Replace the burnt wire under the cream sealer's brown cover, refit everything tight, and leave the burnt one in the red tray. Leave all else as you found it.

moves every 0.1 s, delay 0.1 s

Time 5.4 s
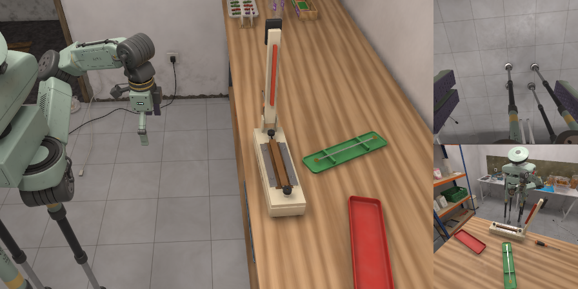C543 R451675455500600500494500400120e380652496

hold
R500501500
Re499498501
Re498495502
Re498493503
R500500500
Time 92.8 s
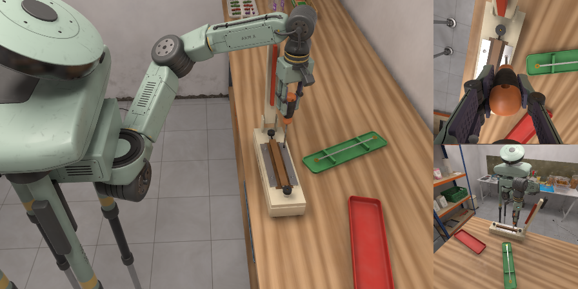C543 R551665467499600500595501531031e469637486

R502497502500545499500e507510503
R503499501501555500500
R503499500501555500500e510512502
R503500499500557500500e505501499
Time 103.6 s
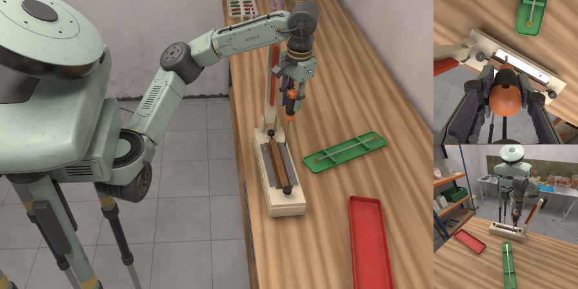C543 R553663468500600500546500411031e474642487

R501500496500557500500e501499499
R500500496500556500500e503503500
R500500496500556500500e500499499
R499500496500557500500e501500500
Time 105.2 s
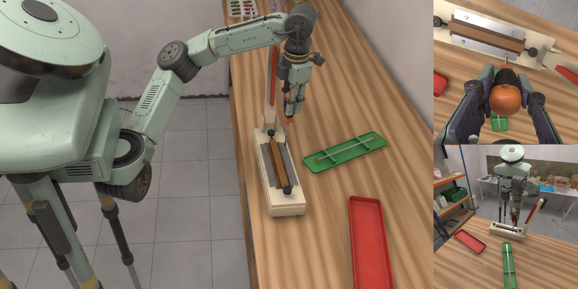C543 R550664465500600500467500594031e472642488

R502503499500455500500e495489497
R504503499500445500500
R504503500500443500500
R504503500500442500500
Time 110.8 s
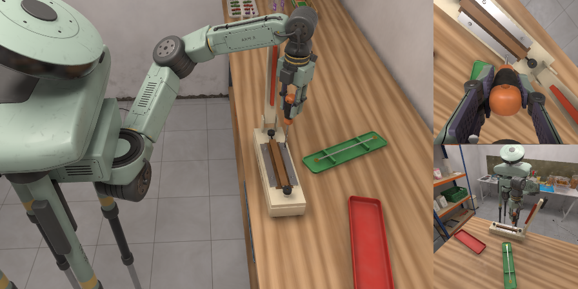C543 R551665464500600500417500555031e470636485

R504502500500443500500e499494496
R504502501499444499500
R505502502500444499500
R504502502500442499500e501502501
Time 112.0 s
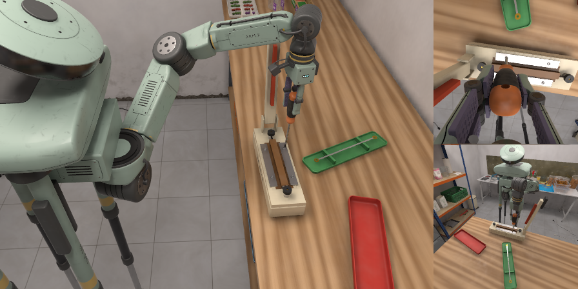C543 R554665467500600500531500405031e470633484

R497502503500442500500e497504504
R497502502500443500500e497504503
R496502501500444500500e497505503
R496502500500443500500e497503503
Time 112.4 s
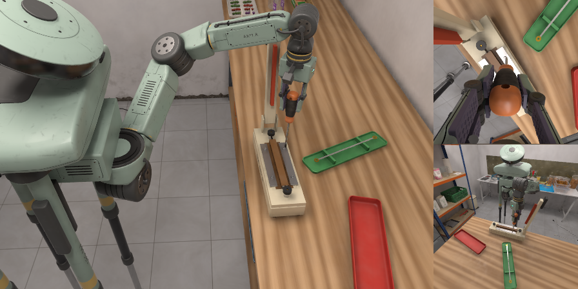C543 R552665468500600500592500461031e469634485

R497501500500447500500e497500502
R498498500500467500500
R500494500500493500500
R501493500500522500500
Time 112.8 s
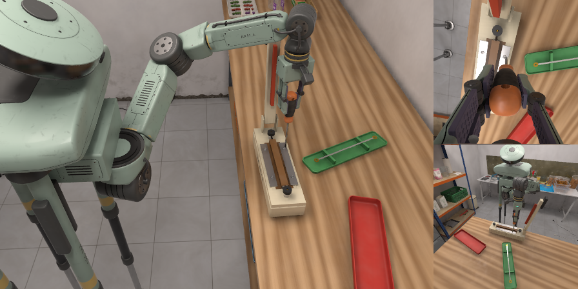C543 R551664468500600500595500531031e468634485

R503496501500545500500
R504500500500555500500e512514503
R504500500500557500500e510512502
R504499499501557500500e511512501
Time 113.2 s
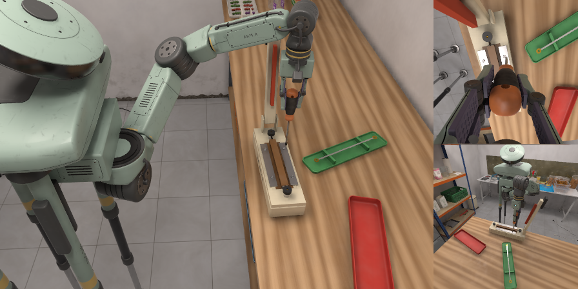C543 R552663468500600500594500465031e472640486

R503500498501556500500e510510501
R503501497500557500500e506505500
R502500497500556500500e504501499
R502499496501557500500e503500498
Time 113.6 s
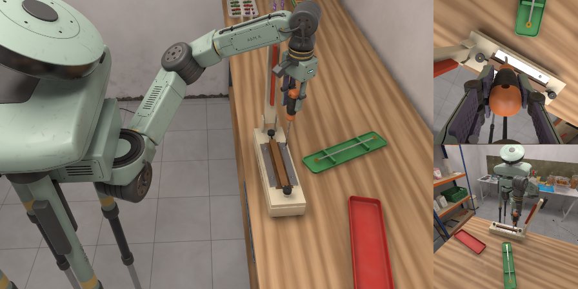C543 R554663467500600500546500411031e475643486

R501499496501557500500e502499499
R500500496500557500500e501499500
R499500496500557500500e500500500
R498500497500557500500e499500500
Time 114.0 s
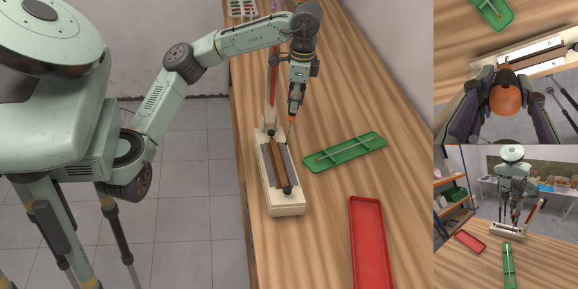C543 R554663466500600500463500407031e476643486

R497500497500557500500e499501501
R497500498500556500500e498500501
R497500498501556500500e498499501
R496499499501556500500e498499501
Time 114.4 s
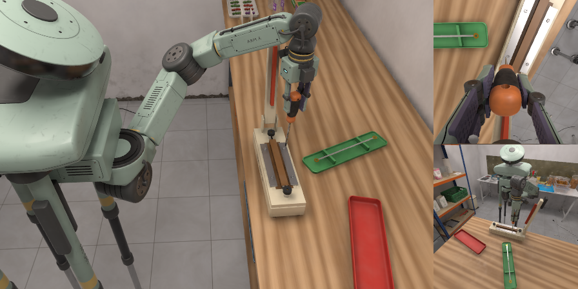C543 R553663464500600500402500479031e475643487

R496500500500556500500e497500501
R496500501500557501500e497500501
R497500501500557500500e497500501
R497500502500556500500e496501502
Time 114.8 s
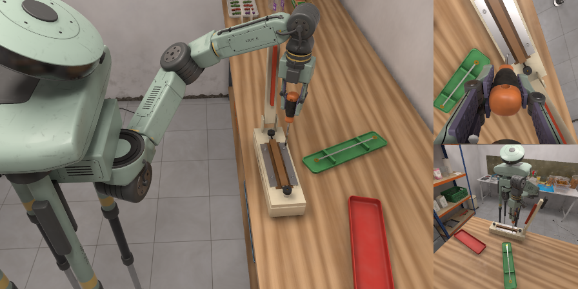C543 R551663464500600500420500560031e474643487

R497500502500552500500e497499501
R498499502500534500500
hold
R500500500
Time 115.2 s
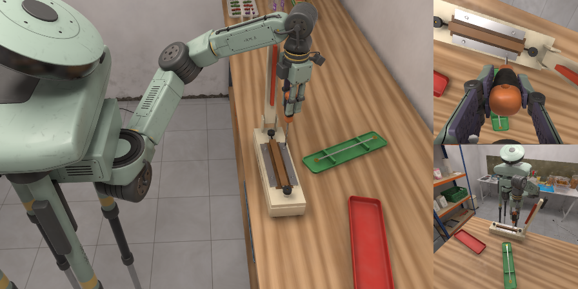C543 R550663465500600500467500595031e473643488

R500500499500500500500
hold
R500504500e497497500
R501508500500496500500e493493500
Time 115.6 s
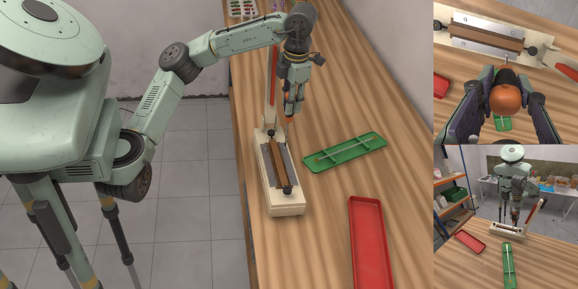C543 R550663465500600500469500595031e473643488

R501506499500476500500e491485496
R502502498500455500500e492485495
R503502498500446500500
R504501499500445500500
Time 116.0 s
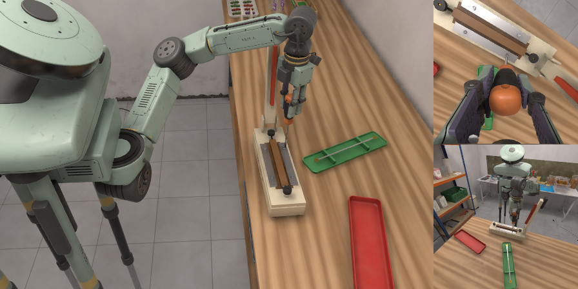C543 R551665464501600500430500572031e469637486

R504501499499443500500e498488494
R504501500500442500500e499490494
R504501501500444500500e503500499
R504501502500444500500e503499498
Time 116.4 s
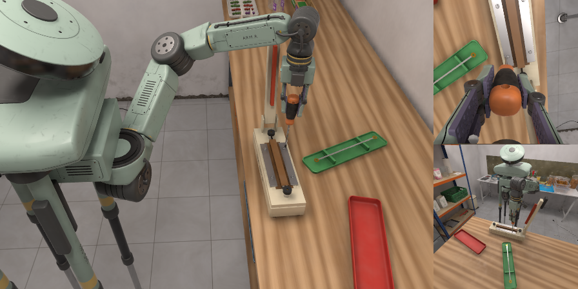C543 R552665464501600500400501504031e469634484

R503501502500444500500e502499499
R502499502500444500500
R502499503499443500500e502501500
R501499503499443500500
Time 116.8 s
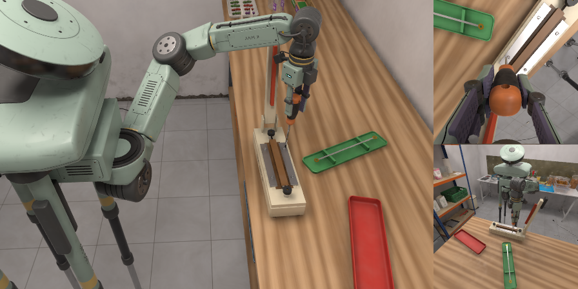C543 R554665465500600501431501428031e470633483

R501499502499444499500e500502501
R500499502499444499500
R499499503499444499500e498503503
R499499502498444498500
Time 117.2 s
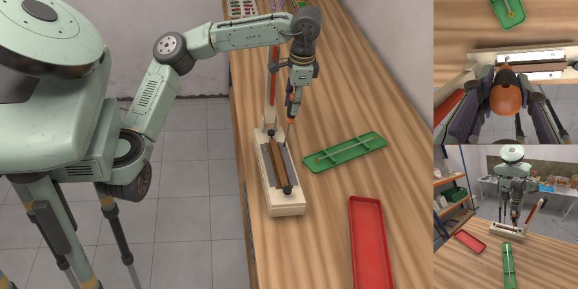C543 R554665467499600502510502401031e470633483

R498499502498443498500e497505504
R498499501499444498500e497506504
R498499500499444498500e496505504
R498499499499443497500e496505505
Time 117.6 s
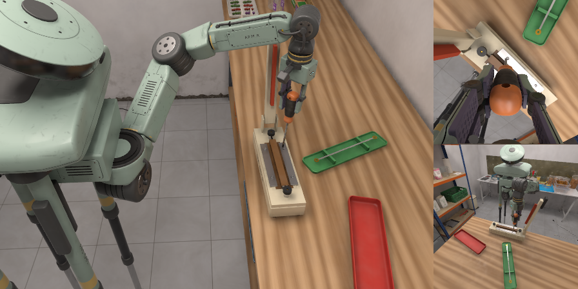C543 R552665468498600502581502442031e470634484

R498499499499443497500
R499499499499448497500e497506505
R500498499499468497500
R502496499500488496500
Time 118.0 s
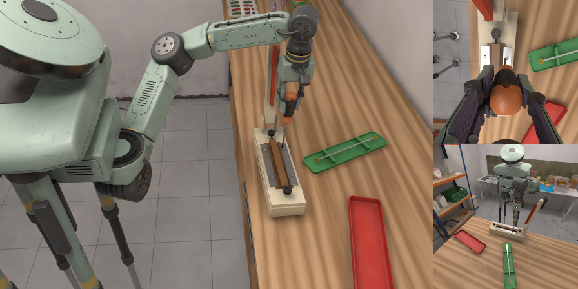C543 R551665468497600501596503527031e469636485

R502494499
R502493499500502497500
R500493499500510499500
R500492496500519500500
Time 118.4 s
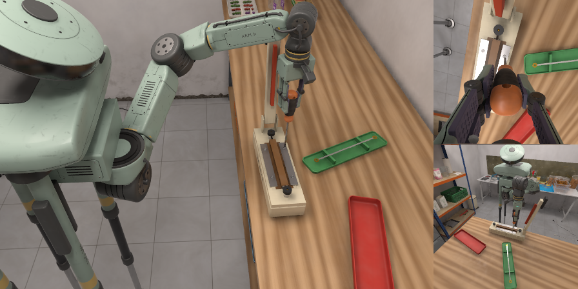C543 R551663468500600500596500529031e469635485

R500495491500532500500e506503500
R500498489500543500500e507505500
R500500488500549500500e509508501
R501500486500553501500e512512501
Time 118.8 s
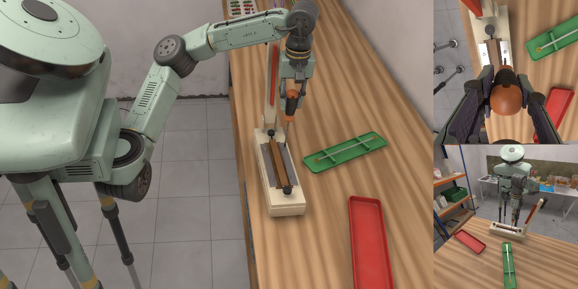C543 R551661464501600500597499476031e472638485

R501500486500553501500e513512501
R501500487500552500500e509508500
R501500486500554500500e507504499
R500499486500554500500e505501498
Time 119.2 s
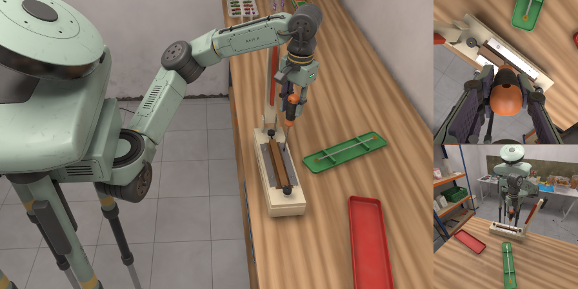C543 R551661459500600500558500419031e475641486

R500499486500553500500e505499497
R501500487500553500500e505500497
R501500487500554500500e505500497
R501500486500554500500e505500497
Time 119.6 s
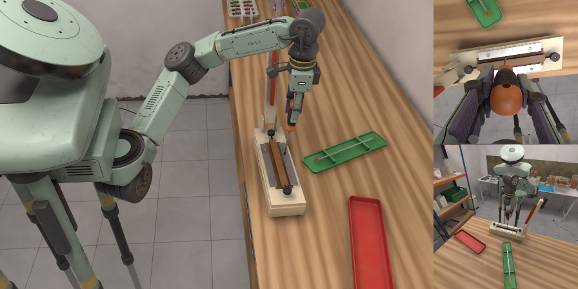C543 R552661453500600500481500402031e478641484

R501500486500554500500e506500497
R500500487500554500500e506500497
R500500487500554500500e506500497
R501499486500554500500e506500497
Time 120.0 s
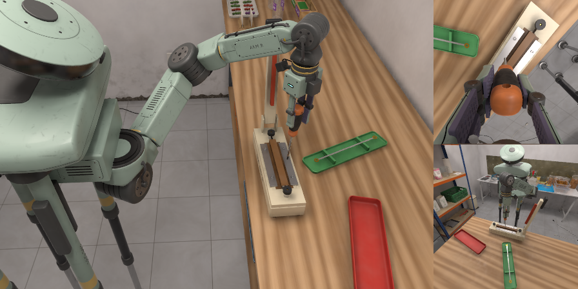C543 R552661447500600500416500446031e480641483

R501499486500554500500e506500497
R500500487500554500500e506501497
R500500487500554500500e506501496
R501500486500554500500e506500496
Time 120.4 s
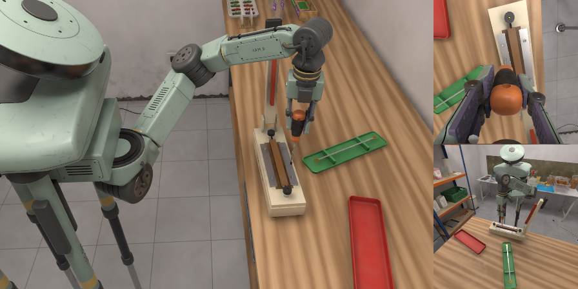C543 R552661441500600500403500525031e483642482

R501500487500551500500e506500496
R501500488500546500500e505500497
R500502491500536500500e502499498
R500504494500525500500e496494499
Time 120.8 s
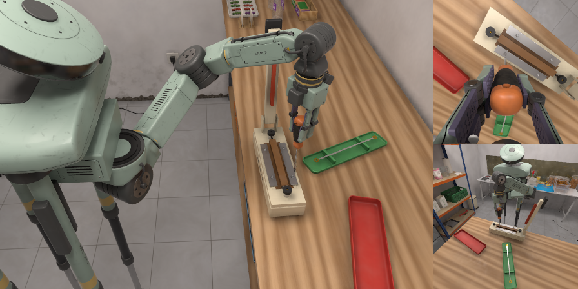C543 R552661435500600500447500585031e486642480

R500503498500512500500e495494500
R500501499
R500500500499501500500
hold
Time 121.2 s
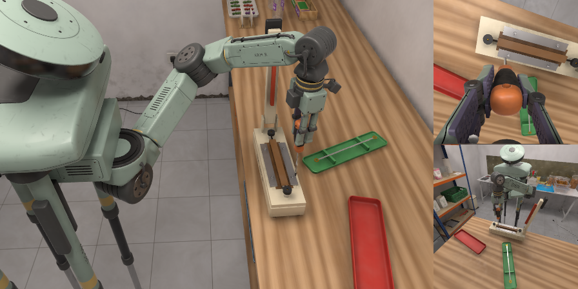C543 R552663433500600500468500595031e485640479

R500500500500500500500
R499500500
R497501504
R494503508
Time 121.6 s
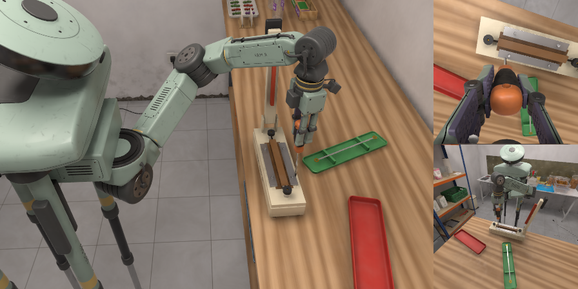C543 R552663433500600500469500595031e485640480

R496503506
R499503502
R500505500
R500507499501496500500e497499501
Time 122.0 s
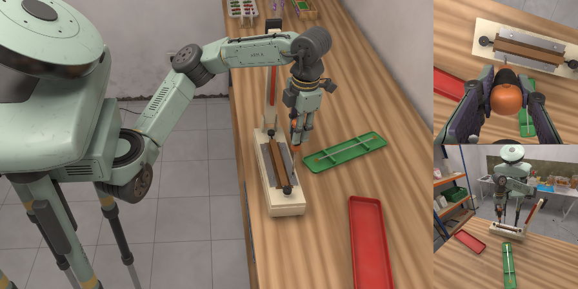C543 R551664435500600500469500595031e483642482

R501505498500476500500e494491498
R502502495500455500500e492483495
R504502495500445500500e492480493
R505502495500443500500
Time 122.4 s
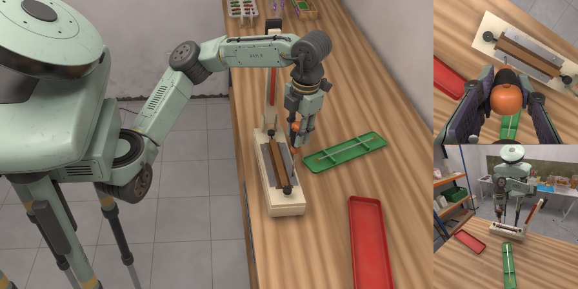C543 R551665434500600501430499571031e480635480

R506502496499444499500e499492495
R507502497499443499500e503501498
R508502498499442499500e504503499
R507502500499443498500e504505501
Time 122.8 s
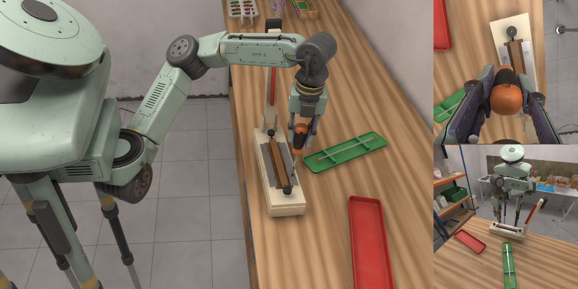C543 R553666433499600501400499505031e481633478

R507501501500444498500
R507501502500443498500e501500500
R506501503500443498500e500502502
R505500505500444498500e499502502
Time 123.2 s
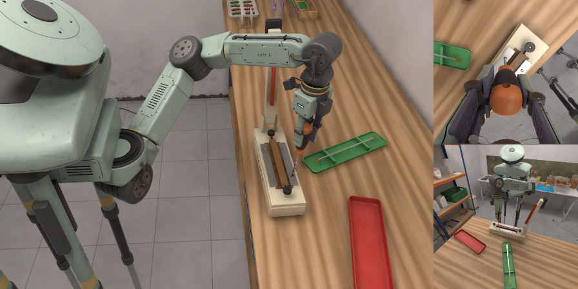C543 R555666433498600501431500427031e483633477

R504500506500443498500e499504503
R503500506500443498500e496500502
R501500506500443498500e495500503
R499500506500443498500e494499503
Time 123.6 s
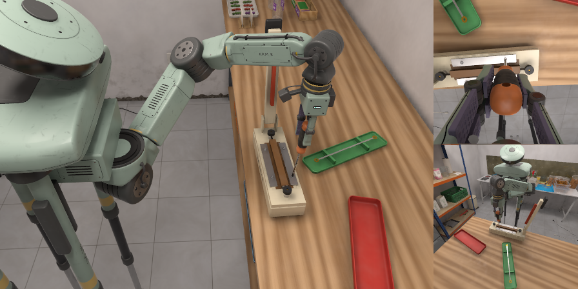C543 R557666436499600500509500400031e483634477

R498500506500443499500e495501504
R498500505500444499500e493498503
R497500503500444499500e494500504
R495500502501444498500e493500504
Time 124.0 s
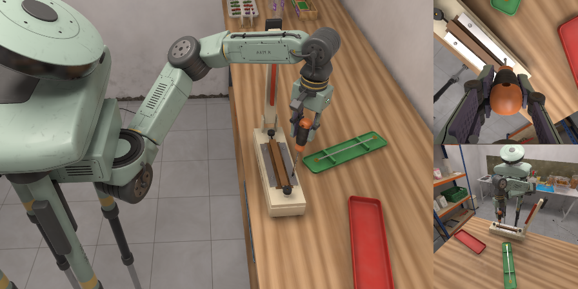C543 R556666439499600500582501442031e481633478

R495500501500443498500e492501505
R496500501500448498500
R498500500500467498500
hold
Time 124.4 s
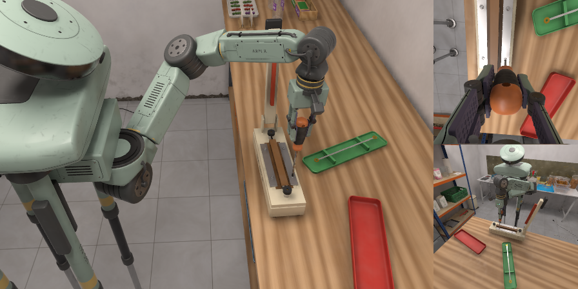C543 R553666439498600500598502521031e478632479

R501501500500498498500
hold
hold
R500497501
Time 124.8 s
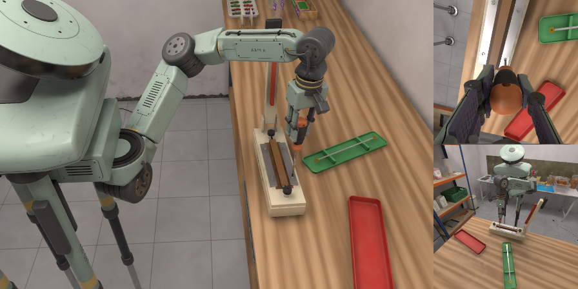C543 R553666439498600500595502532031e477632479

R500494501500505498500
R502494501500524498500
R504497500501545499500e512514503
R507499499501555500500e516516501
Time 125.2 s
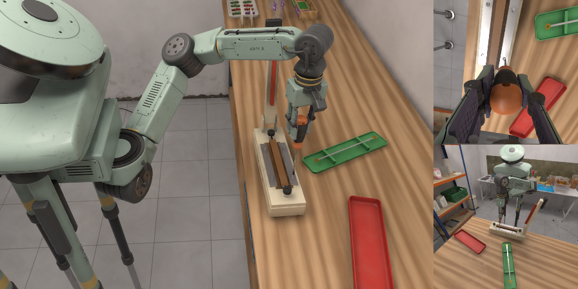C543 R553664440500600500599500517031e478633479

R507499498500557501500e517517500
R505500497500555501500e515516500
R504500496500557500500e512512499
R503500495501556500500e506503498
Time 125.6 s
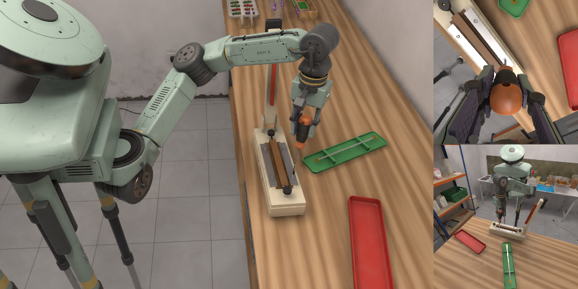C543 R556664439500600500578500437031e485640480

R502500494501556500500e506502497
R501500494500556500500e502498497
R500500494500556500500e503501498
R499499494500555500500e500498499
